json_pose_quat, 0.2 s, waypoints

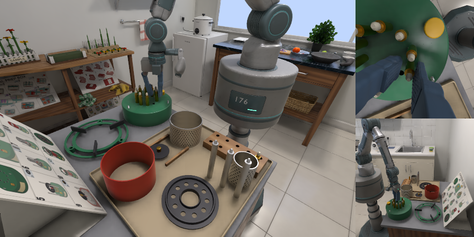R 319 -352 107, 0 0 -100, -45 89 0, 22. Base. Camera 917 19 454, -75 -35 -56, -43 90 2
{"arm": {"position": [0.319, -0.352, 0.107], "rotation": [0.000, -0.231, 0.973, 0.000], "gripper": 0.022}, "base": [0.000, 0.000, 0.000]}

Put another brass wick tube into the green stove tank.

{"arm": {"position": [0.319, -0.352, 0.137], "rotation": [-0.002, -0.231, 0.973, 0.002]}}
